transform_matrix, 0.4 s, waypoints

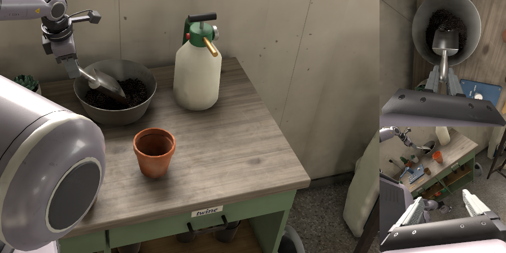R 338 -87 1157, 3 76 -65, 92 -28 -28, 94. L 244 713 956, 19 13 -97, -4 -99 -14, 21. Camera 157 -379 1783, 26 68 -69, 95 -30 6
right matrix: 0.394 0.918 0.033 0.338 0.590 -0.280 0.757 -0.087 0.705 -0.279 -0.652 1.157; gripper: 0.094
left matrix: 0.981 -0.037 0.190 0.244 -0.062 -0.990 0.127 0.713 0.184 -0.137 -0.973 0.956; gripper: 0.021

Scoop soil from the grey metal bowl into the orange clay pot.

right matrix: 0.394 0.918 0.033 0.337 0.590 -0.280 0.757 -0.087 0.705 -0.279 -0.653 1.157
left matrix: 0.968 -0.028 0.250 0.259 -0.063 -0.989 0.132 0.714 0.244 -0.143 -0.959 0.948; gripper: 0.000
